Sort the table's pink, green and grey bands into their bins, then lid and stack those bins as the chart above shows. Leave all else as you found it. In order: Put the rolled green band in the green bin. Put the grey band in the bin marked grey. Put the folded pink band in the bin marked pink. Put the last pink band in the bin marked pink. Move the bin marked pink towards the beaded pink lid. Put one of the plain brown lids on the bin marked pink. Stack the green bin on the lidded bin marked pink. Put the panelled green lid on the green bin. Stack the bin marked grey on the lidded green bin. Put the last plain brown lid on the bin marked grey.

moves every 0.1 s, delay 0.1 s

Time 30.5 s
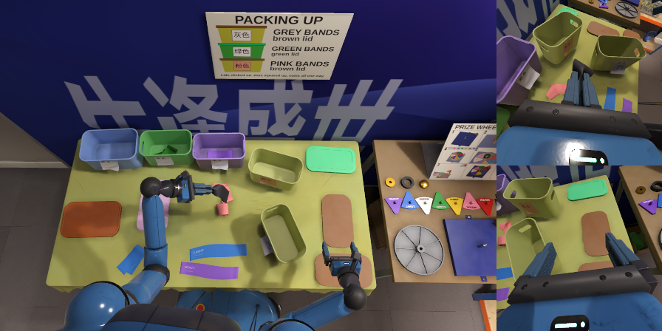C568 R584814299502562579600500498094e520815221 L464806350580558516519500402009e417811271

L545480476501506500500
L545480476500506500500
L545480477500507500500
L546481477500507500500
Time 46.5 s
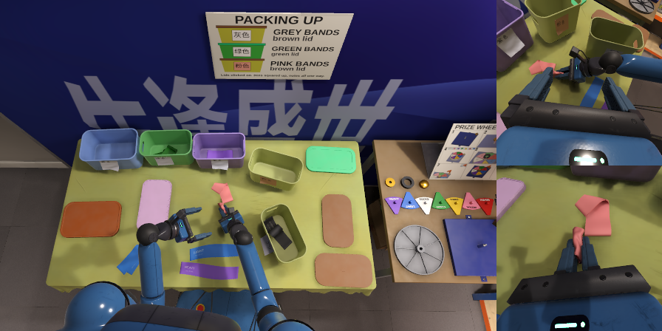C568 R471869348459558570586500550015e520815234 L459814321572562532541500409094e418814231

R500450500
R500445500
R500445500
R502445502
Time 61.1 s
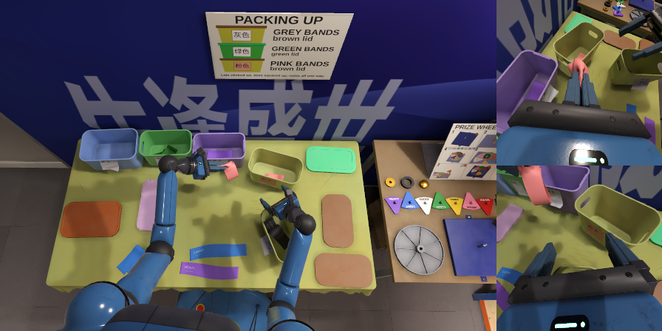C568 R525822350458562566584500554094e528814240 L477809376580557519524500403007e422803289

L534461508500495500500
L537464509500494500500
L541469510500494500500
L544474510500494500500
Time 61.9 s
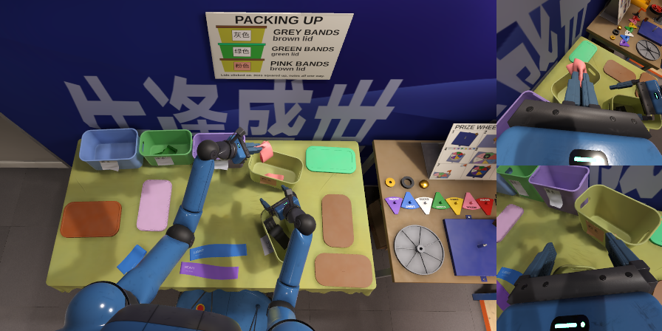C568 R525822350458562566584500554094e528814240 L514785385575558532540500408006e441790302

L540501509500495501500
L530502507500496501500
L515502504
hold
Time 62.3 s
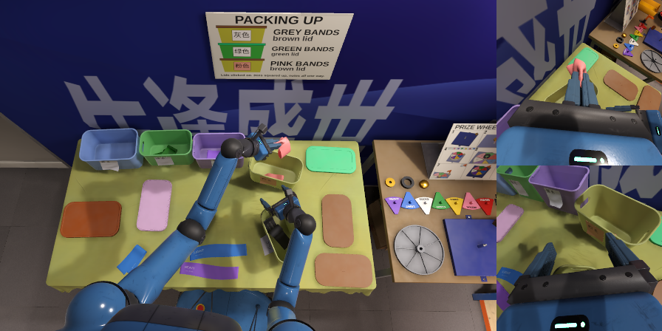C568 R525822350458562566584500554094e528814240 L530785389572559537545500411006e451783304

L499500500
L499500500
hold
hold
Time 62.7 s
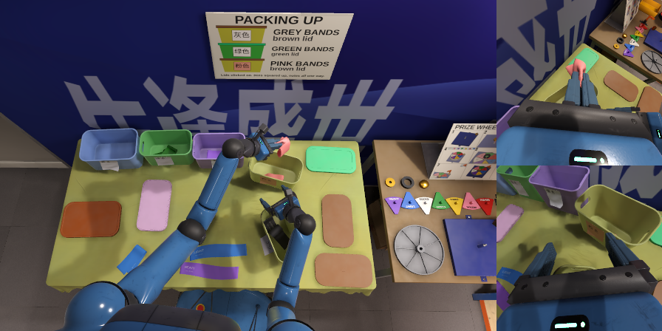C568 R525822350458562566584500554094e528814240 L530786389572559537546500411006e452783304

hold
hold
hold
hold
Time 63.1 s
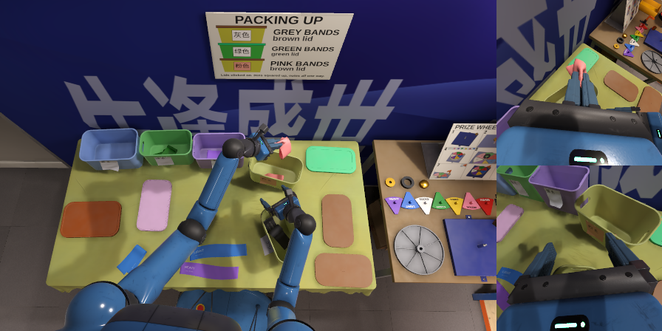C568 R525822350458562566584500554094e528814240 L530786389572559537546500411006e452783304

hold
hold
hold
hold
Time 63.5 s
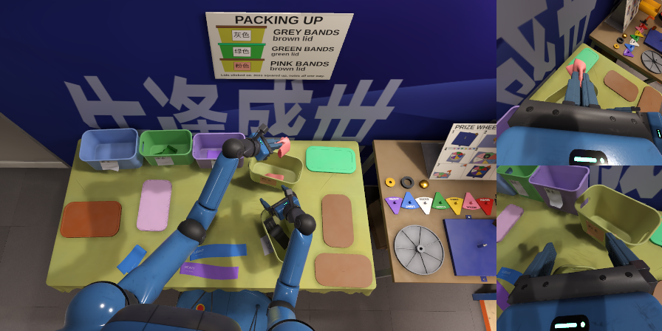C568 R525822350458562566584500554094e528814240 L530786389572559537546500411006e452783304

hold
hold
hold
hold
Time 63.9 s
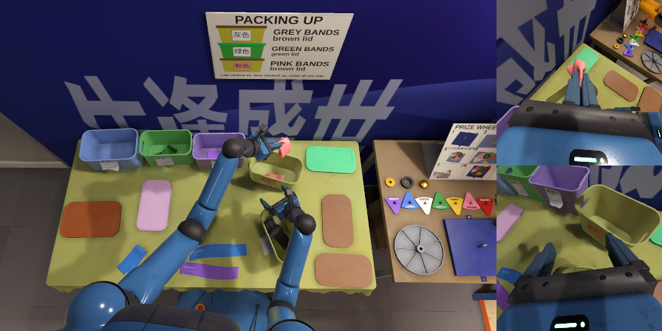C568 R525822350458562566584500554094e528814240 L530786389572559537546500411006e452783304

hold
hold
L499513499500499500500
L499527498499498501500
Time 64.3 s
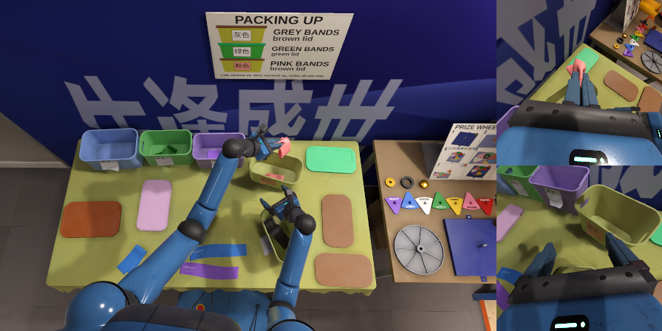C568 R525822350458562566584500554094e528814240 L530786389572559537546500411006e452783304

L499539497499498502500
L500544497499498503500
L500547497498497503500
L500545498499497503500
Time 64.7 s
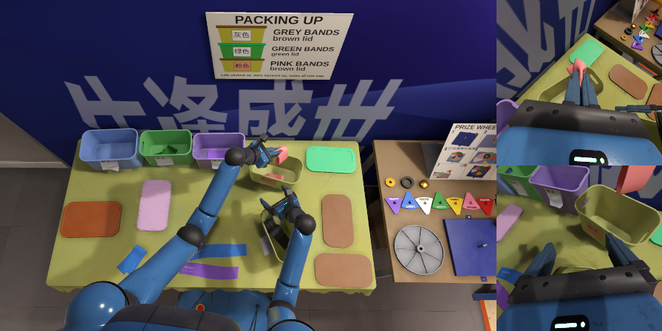C568 R525822350458562566584500554094e528814240 L530802388569562538548500412006e450788300

L500545499499498503500
L500542501499498502500
L500541501498498502500
L501541501498498503500
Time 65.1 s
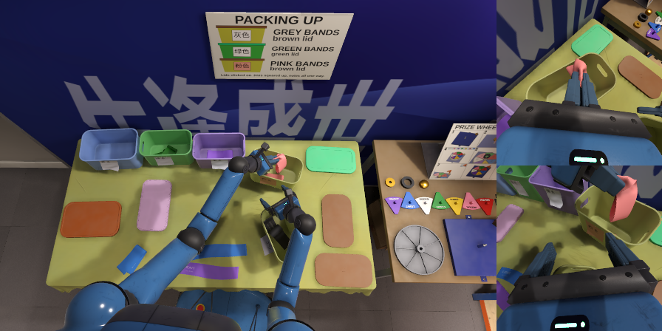C568 R525822350458562566584500554094e528814240 L530824388565565539551500414006e450790297

L501535501499498502500
L501527500500498501500
L500514500500499501500
hold
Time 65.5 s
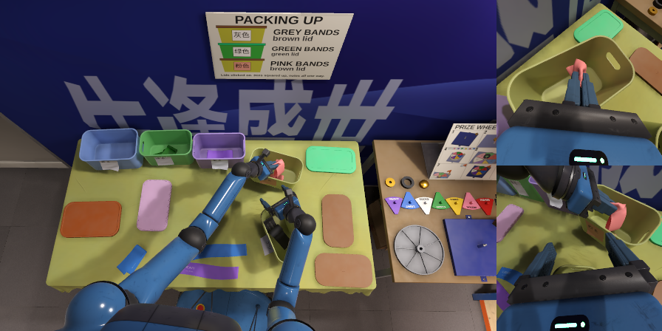C568 R525822350458562566584500554094e528814240 L531838388562568539553500415006e451789298

hold
L500499500500499500500
hold
hold
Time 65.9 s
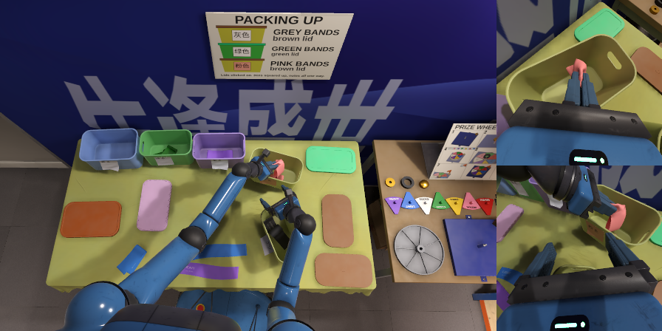C568 R525822350458562566584500554094e528814240 L530838389562568539553500415006e452788298

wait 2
L499500499500500500540
L499500499500500500540
L500499500500500500540
L500499501500500500540
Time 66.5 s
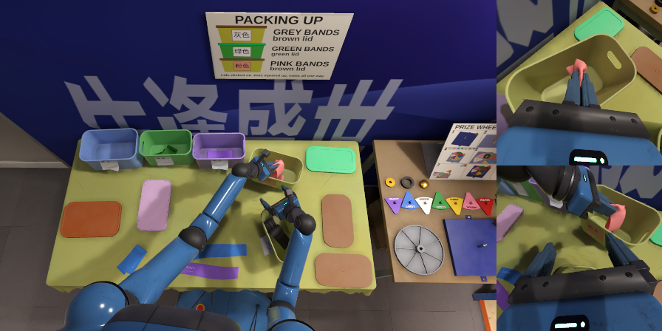C568 R525822350458562566584500554094e528814240 L530838388562568539553500415006e452789298

L500500500500500500540
L500500500500500500540
L500499499500500500540
L500499500500500500540
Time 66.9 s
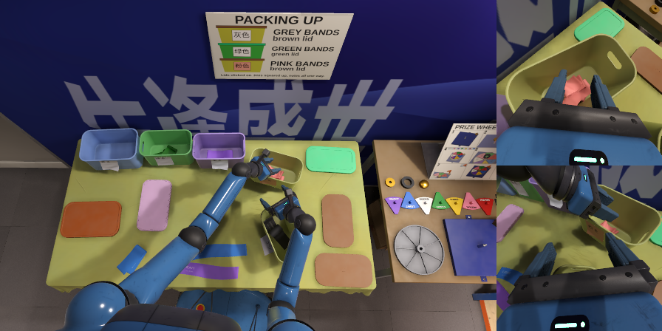C568 R525822350458562566584500554094e528814240 L530838388562568539553500415046e452788298

L500500500500500500535
hold
hold
hold
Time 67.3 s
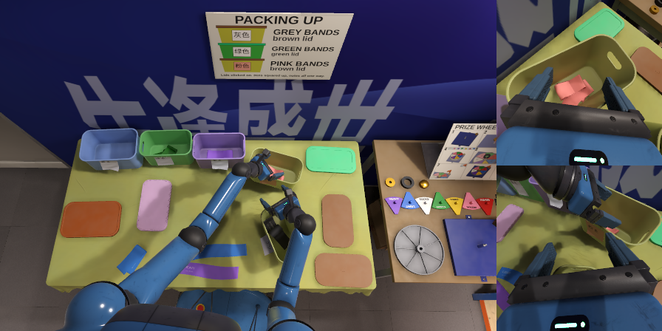C568 R525822350458562566584500554094e528814240 L530838389562568539553500415094e452788298

hold
L499493499501500499500
L497485498501500498500
L496476497502500497500
